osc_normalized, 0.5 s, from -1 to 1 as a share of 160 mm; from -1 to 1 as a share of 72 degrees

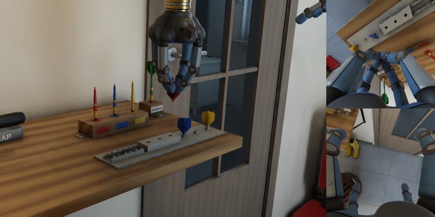R 591 -310 250, 56 31 -77, -5 -91 -41, 195, tips 0 -110 179, 109 0 179, 0 109 179, -109 0 179. L 650 114 127, 1 -1 -100, -55 83 -1, 2, tips 0 11 178, 11 0 178, 0 -11 178, -11 0 178. Base. Camera -262 566 363, 87 -41 -28, -41 -91 4

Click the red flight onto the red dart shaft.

[0.002, 0.002, 0.000, 0.000, 0.000, 0.000, -1.00, 0.000, 0.000, 0.000, 0.000, 0.000, 0.000, 0.000, 0.000, 0.000, 0.000, 0.000, 0.000, 0.271, 0.691, 0.276, -0.003, 0.002, 0.281, 1.00, 0.000, 0.000, 0.000, 0.000, 0.000, 0.000, 0.000, 0.000, 0.000, 0.000, 0.000, 0.000, 0.000, 0.000, 0.000]
